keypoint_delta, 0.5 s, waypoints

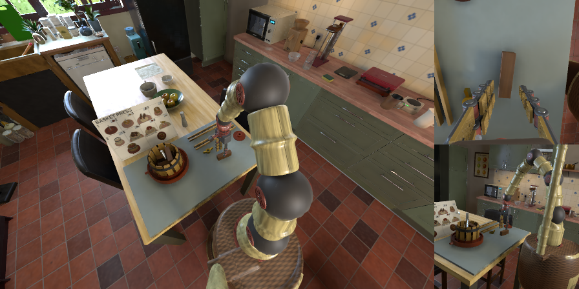R 32 811 506, -2 100 -8, 57 -6 -82, 46. Base. Camera 911, 0 82 57, 100 0 0

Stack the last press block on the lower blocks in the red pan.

R496499489512498525495505515 B500500500
